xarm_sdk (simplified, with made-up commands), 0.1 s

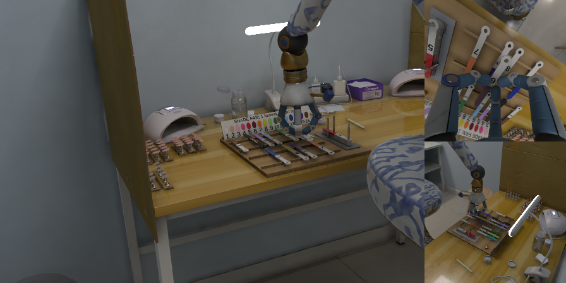R 442 186 63, 0 -6 -100, -9 99 -6, 11, tips 0 -16 133, 10 7 132, -11 7 132. Base. Camera -647 690 477, 92 -22 -33, -26 -96 -8
arm.set_servo_cartesian([442.0, 186.2, 62.7, -176.8, -0.3, -174.8])
arm.set_gripper_position(68)
arm.move_thumb(0.0, -16.4, 133.4)
arm.move_index(9.7, 7.0, 132.4)
arm.move_middle(-10.6, 7.1, 132.1)
base.move(0.0, 0.0, 0.0)

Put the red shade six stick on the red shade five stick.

arm.set_servo_cartesian([454.5, 136.3, 72.0, -175.8, -0.2, -174.8])
arm.set_gripper_position(47)
arm.move_thumb(0.0, -13.9, 132.0)
arm.move_index(9.4, 5.2, 131.5)
arm.move_middle(-10.0, 5.5, 131.5)
base.move(0.0, -0.1, 0.0)
